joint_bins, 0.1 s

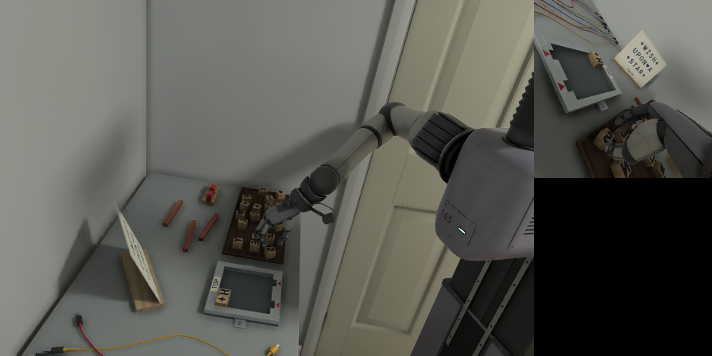R joints 115 110 29 133 22 42 -122, 351 -292 851, 5 0 -100, 100 -5 5, 29, tips 13 19 105, 20 60 106, 6 60 106, -8 34 55. Torso joints 821. Base. Camera 681 500 1495, -30 -82 -48, -95 27 14

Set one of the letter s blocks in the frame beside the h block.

131 126 122 125 123 126 132 91 128 128 128 128 128 128 128 128 128 128 128 128 128 128 128 128
